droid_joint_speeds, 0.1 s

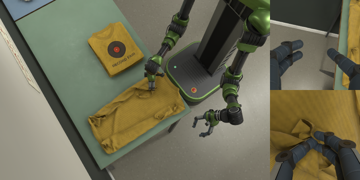R joints -24 19 85 -4 -110 -34, 572 35 830, 30 45 -84, 46 71 54, 0, tips 0 -4 146, 12 7 147, -12 2 147. L joints 42 17 118 63 -112 75, 550 443 1057, 68 6 -73, 9 -100 0, 44, tips 0 31 145, 12 -30 147, -12 -30 147. Torso joints 610. Base. Camera 987 468 2715, -16 -25 -96, -82 58 -1

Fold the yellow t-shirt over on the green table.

[0.00, 0.00, 0.00, 0.00, 0.00, 0.00, 0.98, 0.000, -0.169, 0.049, 0.000, 0.141, 0.034, 0.000, 0.151, 0.039, 0.00, 0.00, 0.00, 0.00, 0.00, 0.00, 0.65, 0.000, 0.000, 0.000, 0.000, 0.000, 0.000, 0.000, 0.000, 0.000, 0.000, 0.000, 0.000, 0.00]
